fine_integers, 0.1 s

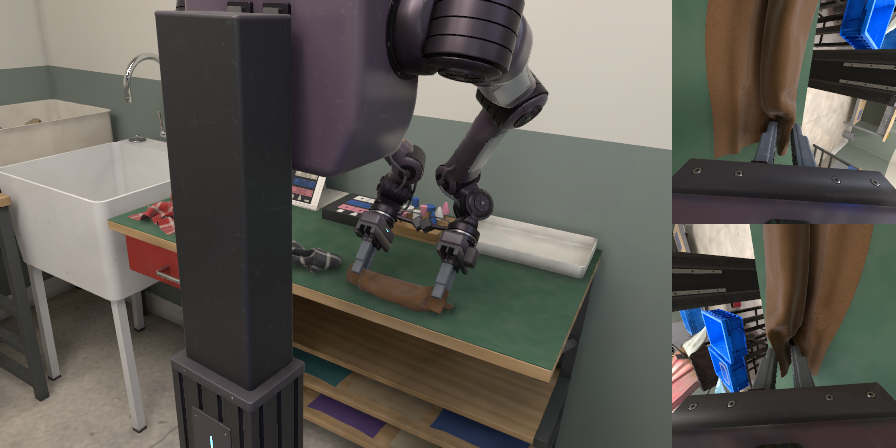R 355 -103 854, -70 -3 -71, 71 3 -70, 17. L 348 88 852, -70 -3 -71, -71 -4 70, 17. Base. Camera -565 -488 1404, 76 53 -38, 58 -81 2
35450,-10261,85367,-17280,-18089,7443,1696,34791,8763,85193,18045,-17156,-7052,1688,0,0,0

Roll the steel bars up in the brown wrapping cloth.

36380,-11116,86291,-17512,-18373,7057,2096,35690,9678,86133,18309,-17437,-6688,2089,-7,-18,2
